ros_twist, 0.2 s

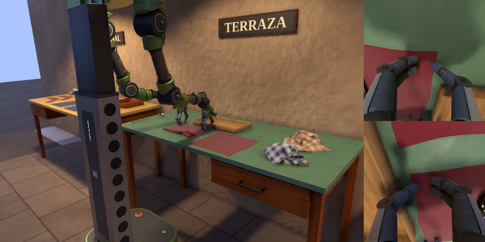R 598 -121 817, 0 0 -100, -100 3 0, 25, tips 0 -21 146, 12 20 146, -12 20 146. L 602 125 817, 0 0 -100, 100 3 0, 24, tips 0 21 145, 12 -20 147, -12 -20 147. Base. Camera -744 -1258 1355, 67 69 -26, 71 -70 -4

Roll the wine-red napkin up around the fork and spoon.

right_twist: {linear: {x: -0.015, y: 0.001, z: 0.001}, angular: {x: 0.00, y: 0.00, z: 0.00}}
right_gripper: {position: 0.015}
right_thumb: {thumb_x: 0.000, thumb_y: 0.023, thumb_z: 0.004}
right_index: {index_x: 0.000, index_y: -0.025, index_z: -0.001}
right_middle: {middle_x: 0.000, middle_y: -0.025, middle_z: 0.000}
left_twist: {linear: {x: -0.014, y: -0.001, z: -0.001}, angular: {x: 0.00, y: 0.00, z: 0.00}}
left_gripper: {position: 0.015}
left_thumb: {thumb_x: 0.000, thumb_y: -0.029, thumb_z: 0.000}
left_index: {index_x: 0.000, index_y: 0.025, index_z: -0.001}
left_middle: {middle_x: 0.000, middle_y: 0.024, middle_z: 0.000}
cmd_vel: {linear: {x: 0.000, y: 0.000}, angular: {z: 0.00}}
